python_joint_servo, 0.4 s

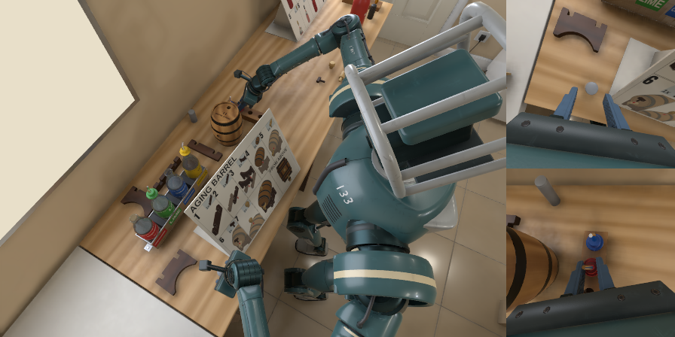R joints 55 88 -84 104 -117 33 34, 439 -480 851, 52 -2 -85, -5 -100 -1, 21. L joints 64 62 -85 133 -130 73 57, 387 194 893, 36 -10 -93, -31 -95 -1, 48. Torso joints 413. Base. Camera 265 305 1766, 8 -47 -88, -99 -12 -3
right.servo_j([0.956, 1.542, -1.469, 1.816, -2.050, 0.584, 0.591])
right.gripper.move(0.021)
left.servo_j([1.122, 1.078, -1.487, 2.319, -2.271, 1.275, 0.997])
left.gripper.move(0.048)
torso.move(0.413)
base.move(0.000, 0.000, 0.000)

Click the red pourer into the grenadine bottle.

right.servo_j([0.979, 1.569, -1.439, 1.847, -2.006, 0.631, 0.559])
right.gripper.move(0.000)
